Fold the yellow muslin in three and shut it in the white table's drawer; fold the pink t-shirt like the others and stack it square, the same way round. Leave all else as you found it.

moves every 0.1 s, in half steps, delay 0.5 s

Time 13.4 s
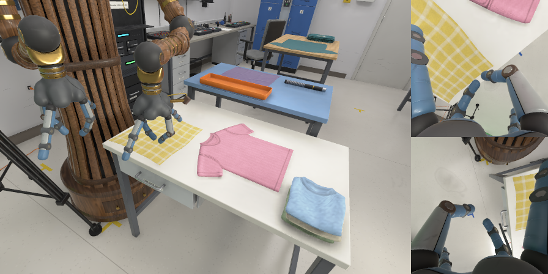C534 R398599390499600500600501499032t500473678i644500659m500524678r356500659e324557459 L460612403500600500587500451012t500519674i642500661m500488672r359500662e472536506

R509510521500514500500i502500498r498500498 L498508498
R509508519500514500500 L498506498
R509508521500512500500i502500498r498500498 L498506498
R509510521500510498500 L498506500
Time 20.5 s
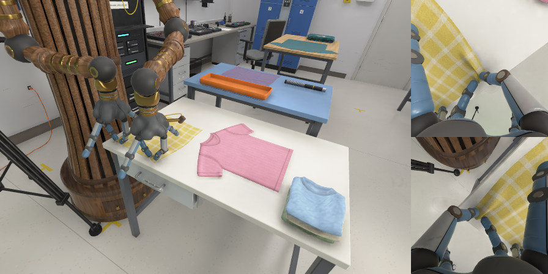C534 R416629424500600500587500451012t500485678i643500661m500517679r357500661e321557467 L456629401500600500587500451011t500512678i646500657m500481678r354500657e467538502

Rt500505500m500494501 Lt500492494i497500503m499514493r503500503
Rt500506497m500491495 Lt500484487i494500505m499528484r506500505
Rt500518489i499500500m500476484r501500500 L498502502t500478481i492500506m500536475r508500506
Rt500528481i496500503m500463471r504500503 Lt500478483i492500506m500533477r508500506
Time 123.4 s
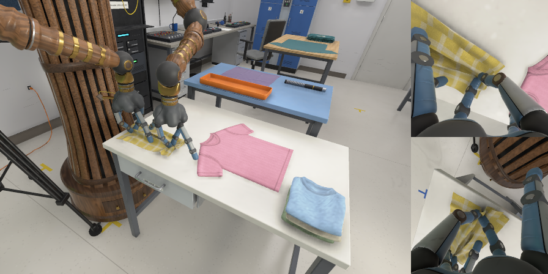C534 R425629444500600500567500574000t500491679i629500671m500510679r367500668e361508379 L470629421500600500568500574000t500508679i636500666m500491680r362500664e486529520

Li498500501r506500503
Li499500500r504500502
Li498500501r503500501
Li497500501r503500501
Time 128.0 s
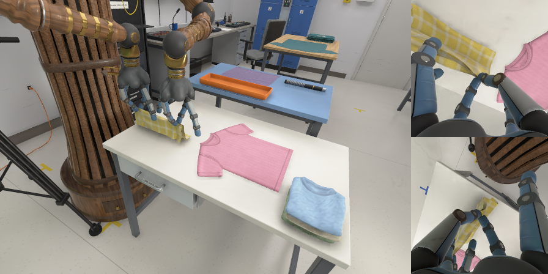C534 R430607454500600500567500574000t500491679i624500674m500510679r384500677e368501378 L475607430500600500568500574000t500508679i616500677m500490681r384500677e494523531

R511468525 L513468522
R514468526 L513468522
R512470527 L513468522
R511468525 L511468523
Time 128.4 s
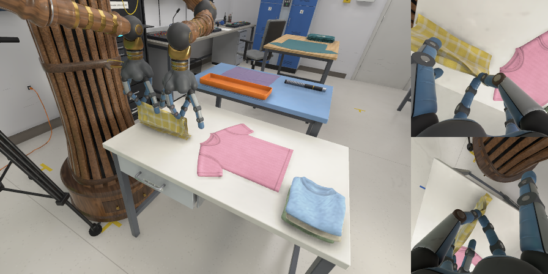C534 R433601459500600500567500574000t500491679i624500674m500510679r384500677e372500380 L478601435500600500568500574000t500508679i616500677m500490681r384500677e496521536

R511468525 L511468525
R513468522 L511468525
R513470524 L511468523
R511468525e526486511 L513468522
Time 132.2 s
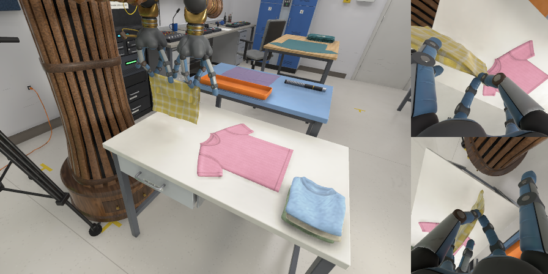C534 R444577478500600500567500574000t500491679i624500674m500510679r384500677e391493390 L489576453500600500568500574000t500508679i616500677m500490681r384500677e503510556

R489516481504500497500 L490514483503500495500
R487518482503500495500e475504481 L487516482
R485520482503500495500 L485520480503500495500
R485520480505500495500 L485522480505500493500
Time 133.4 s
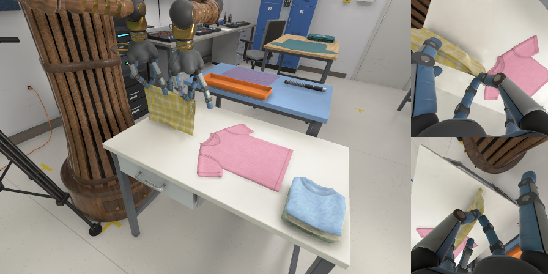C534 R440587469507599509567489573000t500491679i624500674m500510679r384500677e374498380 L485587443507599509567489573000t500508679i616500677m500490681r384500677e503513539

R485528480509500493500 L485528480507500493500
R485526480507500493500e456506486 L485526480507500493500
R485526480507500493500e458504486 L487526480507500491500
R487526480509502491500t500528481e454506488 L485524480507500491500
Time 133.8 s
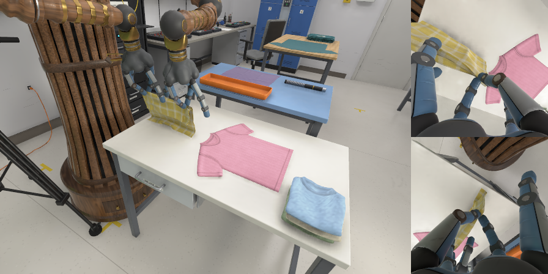C534 R437593464513598514566481573000t500491679i624500674m500510679r384500677e364502376 L482593439513598515566481572000t500508679i616500677m500490681r384500677e502515529

R485524480509500491500e454506490 L485522480507500493500
R483522480507500493500 L485522480507500493500
R485522478507500493500 L485522480505502493500
R485520478507500493500 L485520480505502493500
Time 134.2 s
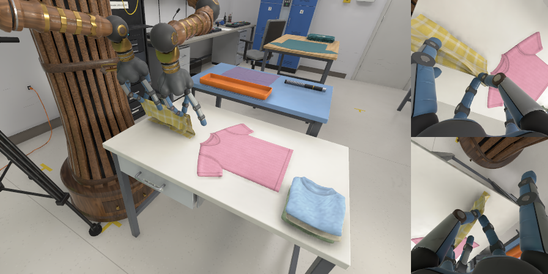C534 R435600460518596520565473571000t500491679i624500674m500510679r384500677e353504373 L480600435518596521565472571000t500508679i616500677m500490681r384500677e499516518

R485518478507500495500 L485516480505500493500
R485518480505500495500 L485516478505500493500
R487516478505500493500 L485516478505500493500
R485516478505500495500 L485514478503500495500
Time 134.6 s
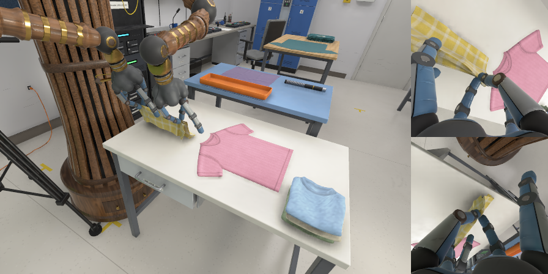C534 R432606455524594526563465569000t500491679i624500674m500510679r384500677e343506370 L477606430524593527563464569000t500508679i616500677m500490681r384500677e494518507

R485514478505500495500 L485514478503500495500
R485514478507500493500 L485514478505500493500
R485514478507500493500 L485514478505500493500
R485514478505500495500 L485514478503502495500
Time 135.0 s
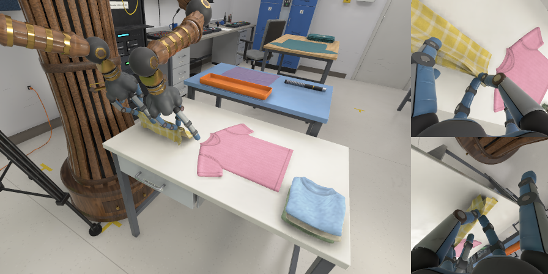C534 R429610450528591531561459567000t500491679i624500674m500510679r384500677e335506369 L474610425528591531561458567000t500508679i616500677m500490681r384500677e489519498

R485516478505500495500 L485514478503502495500e469492454
R485516478505502495500 L487514478503500494500
R485516478504500497500 L487514478501500496500
R485514478 L485514480
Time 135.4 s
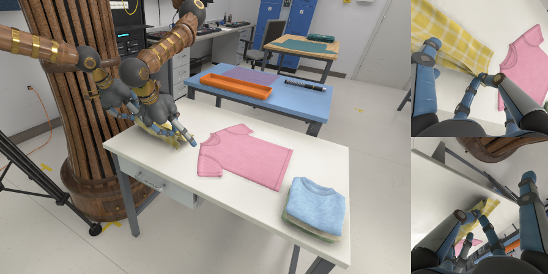C534 R426614445532588535559453565000t500491679i624500674m500510679r384500677e328504367 L471614420532588535559452565000t500508679i616500677m500490681r384500677e483519488

R485514480500500500500 L485514480500500500500
R487514480 L485514478
R487514478 L487514478
R485514480 L487514480
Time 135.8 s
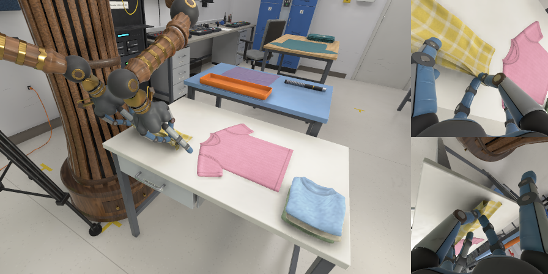C534 R423617440535585538558448563000t500491679i624500674m500510679r384500677e324502366 L468617415535585539557447563000t500508679i616500677m500490681r384500677e476518478

R487514482 L487512482
R490510483 L490510485
R490508487 L492506489
R493506491e498500500 L493506491
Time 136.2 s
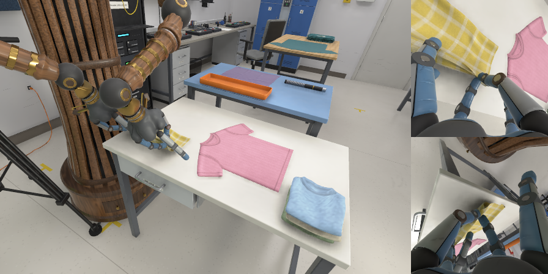C534 R420621434536585539557447563000t500491679i624500674m500510679r384500677e323500364 L465621409536584540557446563000t500508679i616500677m500490681r384500677e470518472

R495504497e491510505 L495504493
R496502499e491510505
L500498500
L500500502
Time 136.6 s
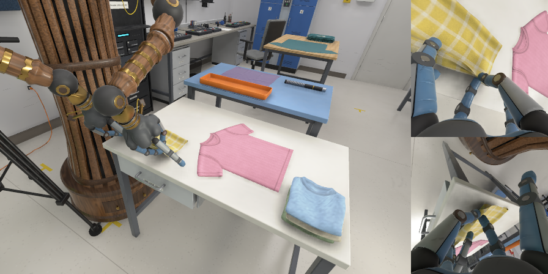C534 R418624430536585539557447562000t500491679i624500674m500510679r384500677e323497363 L463624405536584540557446562000t500508679i616500677m500490681r384500677e463518467

hold
hold
hold
hold
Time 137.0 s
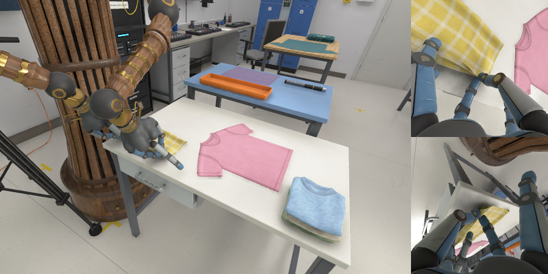C534 R416625428536585539557447562000t500491679i624500674m500510679r384500677e320499364 L461625403536585540557447563000t500508679i616500677m500490681r384500677e461517464

R501498506 L503498504
R503498506 L503498506
hold
hold
hold
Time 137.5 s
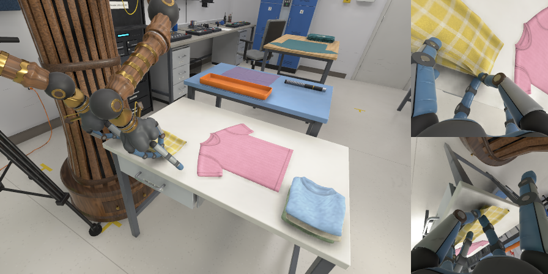C534 R416625427536585539557447563000t500491679i624500674m500510679r384500677e320499364 L461625402536585539557447563000t500508679i616500677m500490681r384500677e460517464

hold
hold
hold
hold
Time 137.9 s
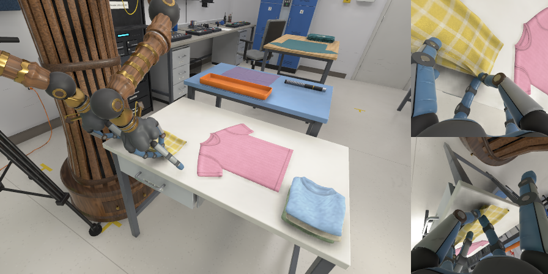C534 R417625428536585539557447563000t500491679i624500674m500510679r384500677e320499364 L462625403536585539557447563000t500508679i616500677m500490681r384500677e461517465

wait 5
Rt500524483i507500496m500467474r497500499 Lt500476483i503500499m500536472r497500499
Rt500509491i507500495m500485487r487500493 L500498502t500492492i513500493m500517486r486500492
Rt500489499i515500489m500506497r479500488 Lt500512500i521500488m500493497r476500486
R498498502t500483501i520500484m500514500r478500486 Lt500518501i525500483m500485499r482500489
Rt500482502i520500485m500517502r482500487 Lt500518502i518500487m500482501r485500489
Rt500492501m500512503 Lt500508501m500488502r492500493
Rt500499500i507500494m500504501 Lt500501500m500496501r491500492
Lr495500496
hold
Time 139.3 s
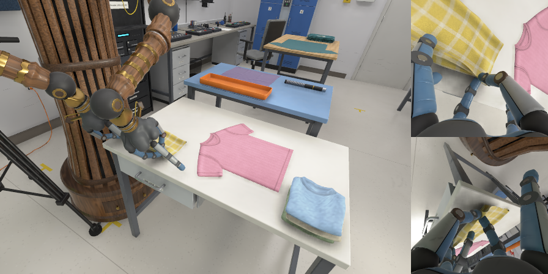C534 R417625428536585539557447563000t500490677i627500672m500510676r372500671e320499364 L462625403536585539557447563000t500510677i628500671m500490678r371500670e461517465

L498498502t500499500
R498500502
L498498500
R498498500
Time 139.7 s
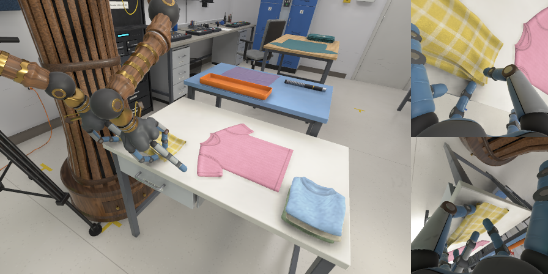C534 R417625428536585539557447563032t500474679i646500658m500525679r355500658e320499364 L462625403536585539557447563032t500526679i645500658m500475679r357500660e461517465

hold
L500498502
R498500502
L498498502
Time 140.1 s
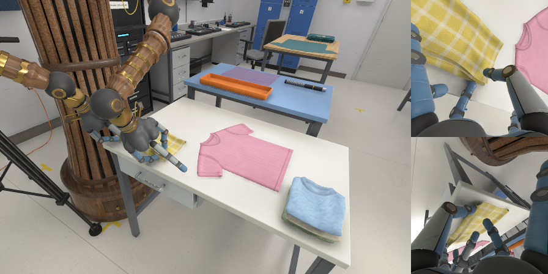C534 R417625428536585539557447563031t500475679i646500657m500525679r355500658e320499364 L461625403536585539557447563030t500525679i646500658m500475679r354500658e461517465

hold
hold
L500498502
hold
R500496502t500494500m500506500 L500496502t500505500m500495500
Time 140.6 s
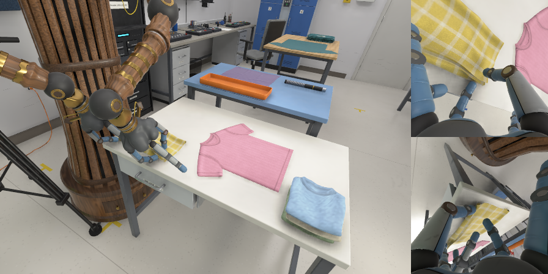C534 R416625427536585539557447563031t500475679i646500657m500525679r355500658e320499364 L461625402536585539557447563030t500525679i646500658m500475679r354500657e460517464

R500494502498500500500t500490500m500510500 L500494502t500510500m500490500
R498492502498500502500t500492500 L500492502498500502500
R498488502496500503500 L500486502497500505500
R500484502495500505500 L500484502495500505500
R500482502495500505500 L500482502493500505500
R503484504493500507500 L501484506493500507500
R503486508489500512500 L503484510489500510500
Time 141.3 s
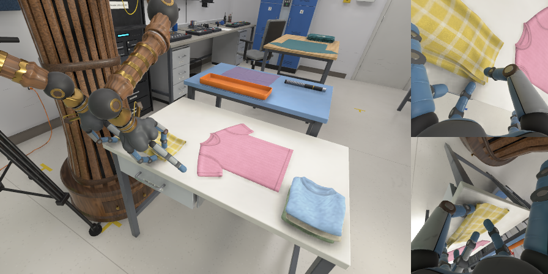C534 R416625427536585539557447563041t500469679i646500657m500530678r355500658e320499363 L461625402536585539557447563039t500530679i646500658m500471679r354500657e460517464

R508484515486500514500 L508486513487500512500e546502542
R513484522484500514500 L513486520486500514500
R516486530484500514500 L516486526484500516500
R519486534482500515500 L518486532484500516500
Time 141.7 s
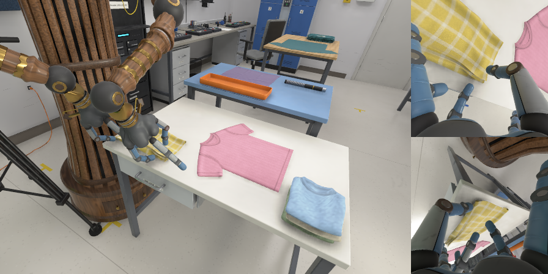C534 R416622427533587536559451564050t500466679i646500657m500535679r355500658e319498363 L461622401533587536559451565050t500535679i646500658m500465679r354500657e465517468

R521486537482500515500 L519488536484500516500
R521490537484500514500 L519490536486500516500
R521492535484500514500 L518492532486498514500
R519496534484500514500 L516494530486498514500
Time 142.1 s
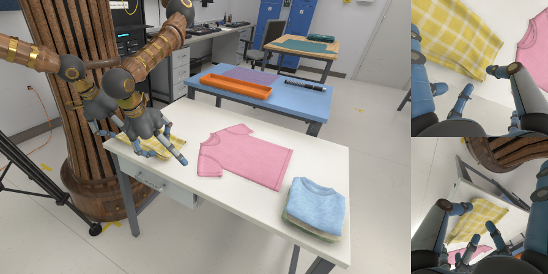C534 R417619429525593528563463568050t500466679i646500657m500535679r354500658e324499364 L462619404525593527563463569050t500535679i646500658m500465679r354500657e476519478

R516498532486500514500 L514498528487500512500
R516500528489500512500 L513500524489500510500
R515504524491500507500 L509504521493500509500
R513506520493498505500 L508506517493500507500e508500529
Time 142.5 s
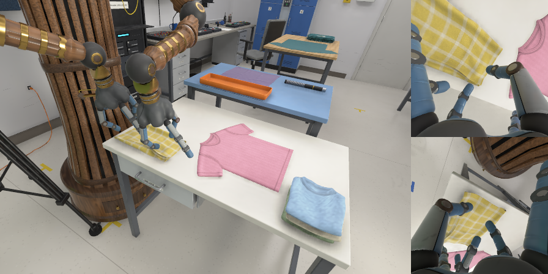C534 R421617436514598515566479572050t500466679i646500657m500535679r354500658e339501367 L466616410514598515567480572050t500535679i646500658m500465679r354500657e485522497

R508506517495498505500 L506504513495500505500e507500523
R505504509494500503500 L503502510497500505500
R501502506 L501502506
hold
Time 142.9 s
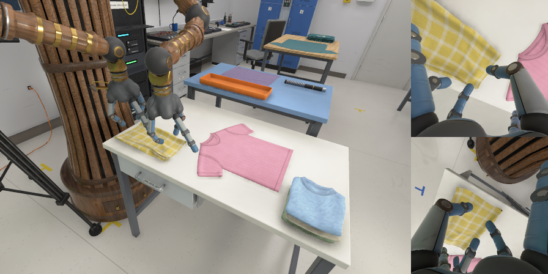C534 R425616442504600505568493573050t500466679i646500657m500535679r354500658e354504373 L469616416505600505567493574050t500535679i646500658m500465679r354500657e489525512

R498498500500500500500
hold
hold
hold
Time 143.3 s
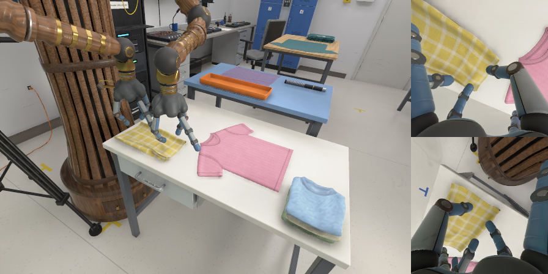C534 R427618446500600500567500574050t500466679i646500657m500535679r354500658e361505377 L470617419500600500568500574050t500535679i646500658m500465679r354500657e490526519

hold
R498500498 L496498499
hold
hold
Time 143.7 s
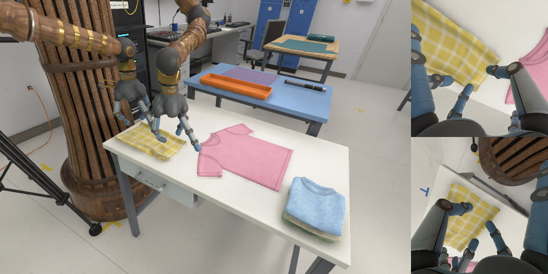C534 R428618446500600500567500574050t500466679i646500657m500535679r354500658e362505377 L471618419500600500568500574050t500535679i646500658m500465679r354500657e490526519

hold
R498502500 L498502502
R498504500 L498506502
R496510501 L500510500
R496514501 L500514500
R498516500 L498516500
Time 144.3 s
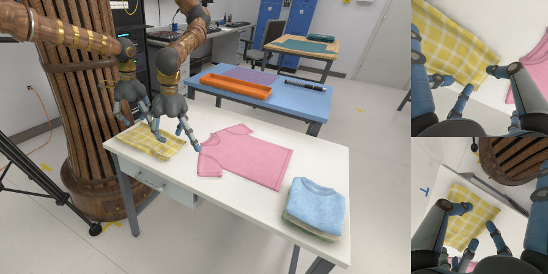C534 R427618446500600500567500574050t500466679i646500657m500535679r354500658e362505377 L470618419500600500568500574050t500535679i646500658m500465679r354500657e490526519

R498518500 L498516500
R498518500e505504505 L498516500
R498518500e505502505 L498516500
R498518500 L498516500
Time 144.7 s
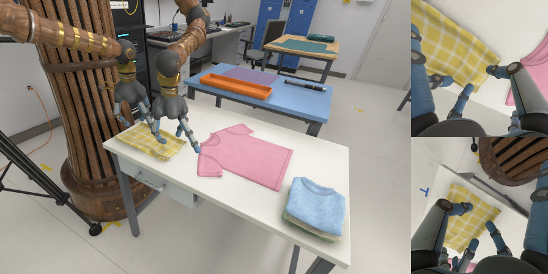C534 R427620446500600500567500574050t500466679i646500657m500535679r354500658e361506378 L471620419500600500568500574050t500535679i646500658m500465679r354500657e489526519

R496518501 L498518500
R498516498 L498518500
R498514500 L498514500
R498510500 L500510500
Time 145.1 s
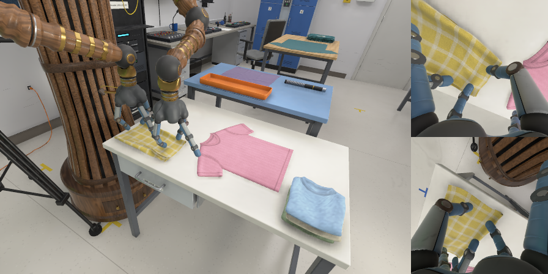C534 R427624445500600500567500574050t500466679i646500657m500535679r354500658e362508379 L471624419500600500568500574050t500535679i646500658m500465679r354500657e488527518

R498506500 L500506500
R498504500
R498504500
Rt500498501
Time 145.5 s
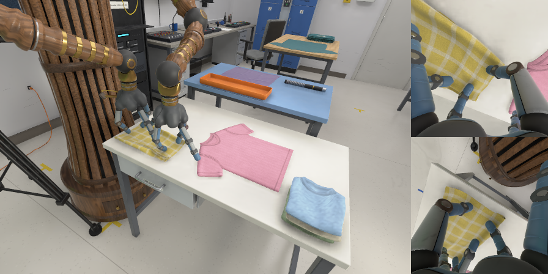C534 R427628445500600500567500574050t500466679i646500657m500535679r354500658e362509380 L471628418500600500568500574050t500535679i646500658m500465679r354500657e486528517

hold
Rt500501501m500498501 Lt500497500m500502501
Rt500504501m500496501 Lt500495500m500504501
Rm500496500 Lt500495500m500504500
Rt500505500m500495500 Lt500495500m500505500
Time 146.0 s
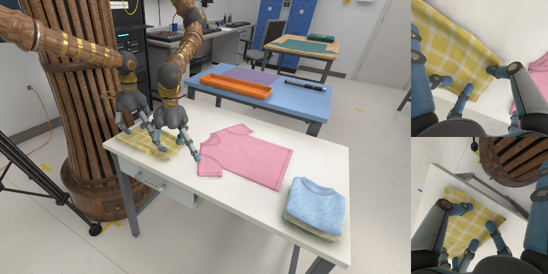C534 R427629445500600499567500574049t500466678i646500657m500535678r354500658e362510381 L471629418500600500568500574049t500534679i646500658m500466678r354500657e486529517

Rt500505500m500495500 Lt500495500m500504500
Lt500496500m500504500
Rt500503500m500496500 Lt500496500m500504500
Rt500503501m500496501 Lt500496501m500503501
Rt500503501m500496501 Lt500496501m500503501
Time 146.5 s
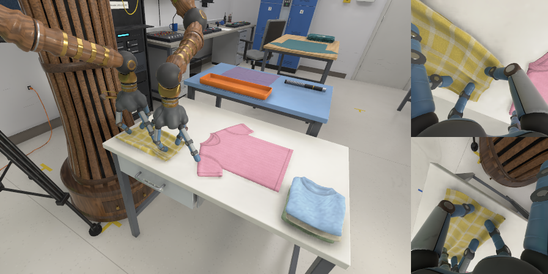C534 R427629445500600499567500574040t500471679i646500657m500531679r354500658e362510381 L471629418500600500568500574039t500529679i646500658m500470678r354500657e486529517

Rt500503501m500496500 Lt500496500m500503501
Rt500504501m500495500 Lt500495500m500504500
Rt500504501m500495500 Lt500495500m500504500
Rt500503501 Lt500495500m500504500
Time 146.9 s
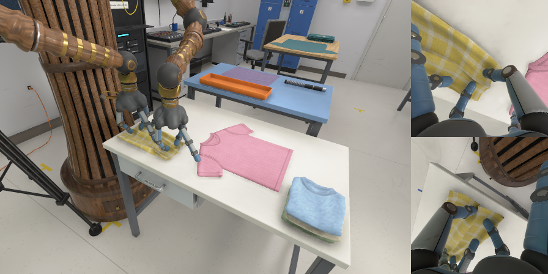C534 R427629445500600500567500574028t500477678i646500657m500525678r354500658e362510381 L471629418500600500568500574027t500523678i646500658m500476678r354500657e486529517

Rt500504500m500495500 Lt500496500m500504500
Rt500504500m500495500 Lt500496501m500503501
Rt500503501m500496500 Lt500496501m500503501
Rt500503501m500496500 Lt500496501m500504501
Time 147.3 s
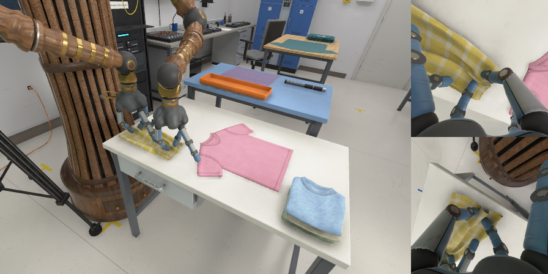C534 R427629445500600500567500574016t500484678i646500657m500519679r354500658e362510381 L471629418500600500568500574016t500516679i646500658m500481678r354500657e486529517

Rt500503501m500496501 Lt500495500m500505500
Rt500501500m500495500 Lt500494501m500505500
Rm500498499 Lt500491498m500507496r501500500
Rt500512493i498500502m500483490r503500503 Lt500483489i495500504m500523486r504500504
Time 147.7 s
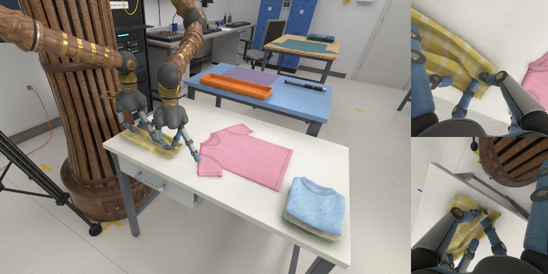C534 R427629445500600500567500574003t500490678i646500657m500513678r354500658e362510381 L471629418500600500568500574005t500510679i646500658m500485678r354500657e486529517

Rt500522486i494500505m500471479r508500506 Lt500473481i492500506m500537473r508500506
Rt500528481i490500508m500462470 Lt500470479i492500506m500541469
Rr508500506 Li492500506r510500508
Ri492500506r508500506 Li492500506r505500504
